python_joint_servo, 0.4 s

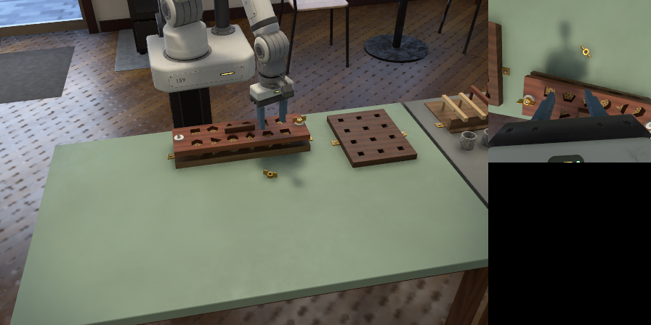R joints -21 32 115 1 33 6, 504 175 906, -1 0 -100, 26 -96 0, 56. Torso joints 531. Base. Camera 1583 -120 1642, -77 15 -62, 22 97 -4
arm.servo_j([-0.374, 0.563, 2.005, 0.009, 0.577, 0.100])
arm.gripper.move(0.056)
torso.move(0.531)
base.move(0.000, 0.000, 0.000)

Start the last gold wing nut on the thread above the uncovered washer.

arm.servo_j([-0.307, 0.638, 1.862, 0.000, 0.642, 0.368])
